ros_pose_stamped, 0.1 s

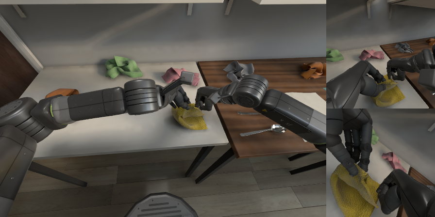R 496 -192 31, -1 19 -98, 95 31 5, 0, tips 21 44 80, 17 47 124, 6 44 74, -10 41 66, -22 38 60. L 455 -123 110, -6 -61 -79, -100 9 0, 2, tips 15 -36 125, 22 -52 126, 4 -54 125, -12 -45 121, -28 -49 110. Base. Head -5 42. Camera 162 -9 469, 61 -6 -79, -9 -100 1
right_pose: {position: {x: 0.4957, y: -0.1917, z: 0.0314}, orientation: {x: -0.585, y: -0.806, z: -0.073, w: 0.057}}
right_gripper: {position: 0.0000}
right_thumb: {thumb_x: 0.0213, thumb_y: 0.0442, thumb_z: 0.0804}
right_index: {index_x: 0.0173, index_y: 0.0473, index_z: 0.1242}
right_middle: {middle_x: 0.0059, middle_y: 0.0437, middle_z: 0.0742}
right_ring: {ring_x: -0.0099, ring_y: 0.0405, ring_z: 0.0662}
right_little: {little_x: -0.0221, little_y: 0.0384, little_z: 0.0597}
left_pose: {position: {x: 0.4549, y: -0.1227, z: 0.1100}, orientation: {x: 0.637, y: -0.700, z: 0.219, w: 0.239}}
left_gripper: {position: 0.0025}
left_thumb: {thumb_x: 0.0146, thumb_y: -0.0356, thumb_z: 0.1251}
left_index: {index_x: 0.0216, index_y: -0.0520, index_z: 0.1262}
left_middle: {middle_x: 0.0043, middle_y: -0.0541, middle_z: 0.1247}
left_ring: {ring_x: -0.0121, ring_y: -0.0447, ring_z: 0.1205}
left_little: {little_x: -0.0280, little_y: -0.0491, little_z: 0.1096}
base: {forward: 0.0000, left: 0.0000, turn_left: 0.000}
head: {pan: -0.087, tilt: 0.732}

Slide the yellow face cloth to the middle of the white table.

right_pose: {position: {x: 0.4940, y: -0.1873, z: 0.0241}, orientation: {x: -0.585, y: -0.806, z: -0.072, w: 0.056}}
right_thumb: {thumb_x: 0.0213, thumb_y: 0.0441, thumb_z: 0.0804}
right_index: {index_x: 0.0170, index_y: 0.0472, index_z: 0.1249}
right_middle: {middle_x: 0.0059, middle_y: 0.0437, middle_z: 0.0741}
right_ring: {ring_x: -0.0096, ring_y: 0.0407, ring_z: 0.0668}
right_little: {little_x: -0.0221, little_y: 0.0385, little_z: 0.0602}
left_pose: {position: {x: 0.4549, y: -0.1226, z: 0.1100}, orientation: {x: 0.637, y: -0.700, z: 0.219, w: 0.239}}
left_gripper: {position: 0.0000}
left_thumb: {thumb_x: 0.0186, thumb_y: -0.0689, thumb_z: 0.1102}
left_index: {index_x: 0.0189, index_y: -0.0313, index_z: 0.1166}
left_middle: {middle_x: 0.0043, middle_y: -0.0465, middle_z: 0.1216}
left_ring: {ring_x: -0.0120, ring_y: -0.0443, ring_z: 0.1201}
left_little: {little_x: -0.0279, little_y: -0.0491, little_z: 0.1096}
base: {forward: 0.0000, left: 0.0002, turn_left: 0.000}
